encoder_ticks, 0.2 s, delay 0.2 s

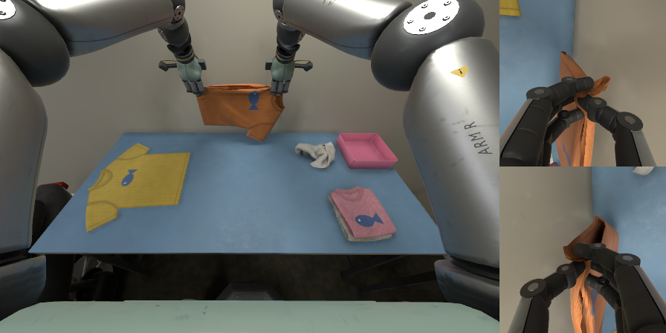R joints 118 1 -124 42 -66 24 -44, 804 -108 306, 47 0 -88, -88 0 -47, 2, tips 0 -6 142, 23 -1 142, 0 14 147, -23 5 145. L joints 120 14 -123 52 -64 21 -48, 801 202 307, 47 1 -88, 88 1 47, 0, tips 0 3 142, 23 3 141, 0 -15 148, -23 -3 144. Torso joints 658. Base. Head 0 49. Camera 135 0 602, 66 0 -75, 0 -100 0
3389,2065,643,2530,1302,2316,1553,2,0,-6,142,23,-1,142,0,14,147,-23,5,145,3413,2206,645,2635,1318,2284,1507,0,0,3,142,23,3,141,0,-15,148,-23,-3,144,658,0,0,2048,2049,2602

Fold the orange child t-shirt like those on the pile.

3391,2139,694,2687,1307,2223,1616,0,0,13,131,23,-4,141,0,-3,141,-23,-3,141,3412,2271,675,2768,1328,2208,1560,0,0,-15,130,23,4,140,0,6,140,-23,4,140,658,0,0,2048,2051,2602
